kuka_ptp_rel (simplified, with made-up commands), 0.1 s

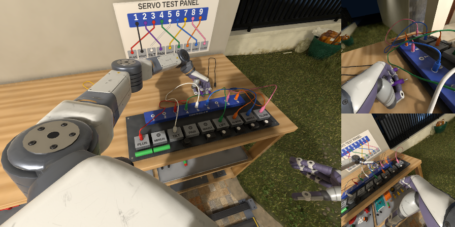R joints 14 67 -25 127 -91 40 -130, 425 -143 106, -21 82 -53, 98 15 -15, 96, tips 15 -12 123, 21 106 124, 4 106 125, -13 107 122, -28 104 102. L joints 72 39 -82 42 -50 67 136, 655 287 -5, -30 -36 -88, -76 65 0, 1, tips 18 -35 105, 19 -57 106, 7 -44 71, -9 -41 64, -21 -39 57. Torso joints 619. Base. Head 40 50. Camera 108 49 526, 49 41 -77, 64 -77 0

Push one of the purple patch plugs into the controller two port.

L: PTP_REL {A1 0.27, A2 0.20, A3 -0.05, A4 0.40, A5 -0.08, A6 0.04, A7 0.36}
L: GRIP(0.6)
L: SET_thumb({thumb_x 0.1, thumb_y -2.2, thumb_z -0.1})
L: SET_index({index_x 0.1, index_y 1.5, index_z 0.8})
L: SET_middle({middle_x 0.0, middle_y 0.0, middle_z -1.2})
L: SET_ring({ring_x -1.0, ring_y 0.0, ring_z -1.3})
L: SET_little({little_x -0.5, little_y -0.1, little_z -1.4})
